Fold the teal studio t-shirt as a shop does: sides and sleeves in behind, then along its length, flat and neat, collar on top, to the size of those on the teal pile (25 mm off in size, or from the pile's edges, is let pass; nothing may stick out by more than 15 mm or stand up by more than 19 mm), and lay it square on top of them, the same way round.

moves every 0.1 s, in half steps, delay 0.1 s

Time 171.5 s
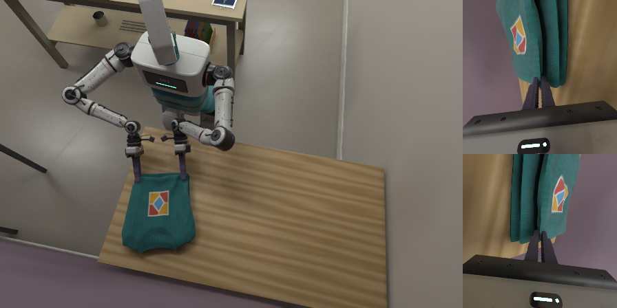C566 R383832357504552415503415448007e314775445 L439832360504552415497585552007e489759380

R500508515 L499506517
R501506513 L499506513502500501500
R500504509 L499504508
R499504506 L499504506
hold
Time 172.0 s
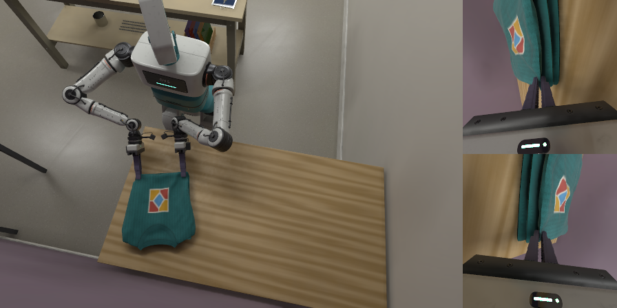C566 R383833361504552415503415448007e313776446 L438833364505552415497585552007e486762380

hold
hold
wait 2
R501498498503500499519 L501496498500500500519
R500494496503500499523e501484494 L499494497500500500523
R500492500500500500500 L500494500
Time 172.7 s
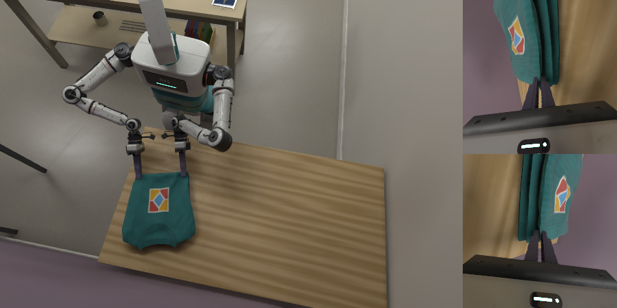C566 R383833361504553415502415447007e313776446 L439833364505552415497585552007e486762380

R499494506 L499496506502500501500
R500498515502500501500 L500498515504500500500
R498502519504500500509 L499508522507500499503
R498506525508500501500 L500506526508500501500
R497506532511500500503 L500506530511500500503
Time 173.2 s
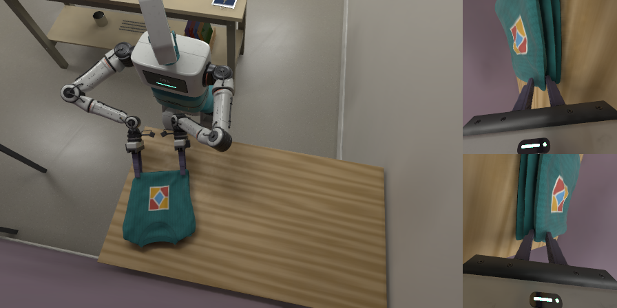C566 R382832364504554416503416446031e312774447 L438832367505554416497584554031e486761380

R498504534513500499500 L499504532513500499500
R497500532515500500500 L498500534515500500503e501490498
R497490532517500501500e498486504 L499490532517500501500e500470500
R499478528514500502505e493466501 L499480528514500502504e499458502
R497474516510500502500 L499472517510500502500e504454502
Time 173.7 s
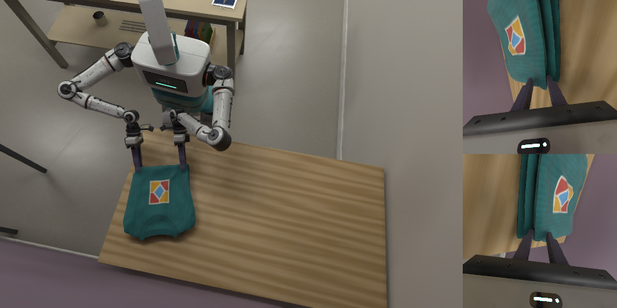C566 R382830373504564423503423436039e310771448 L438830375504564423496577564040e486759380

R498474506506500501504 L503476508506500501504e506458502
R497476501507500499500 L504476502507500499500e506456507
R496472500506500501506 L502472501507500499505e510448507
R496470500506500501500 L504470502506500501500e517454507
R497470501509500500504 L504470500508500501504
